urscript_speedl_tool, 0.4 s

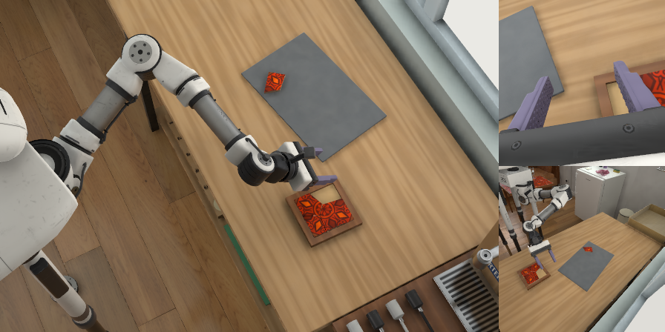R 160 1638 805, 73 60 32, 40 0 -92, 69. Camera 1716, -1 90 44, 100 1 0

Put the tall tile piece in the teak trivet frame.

speedl(in_tool([0.005, -0.237, -0.002, 0.03, -0.02, -0.02]), a=5)
rq_move(85)
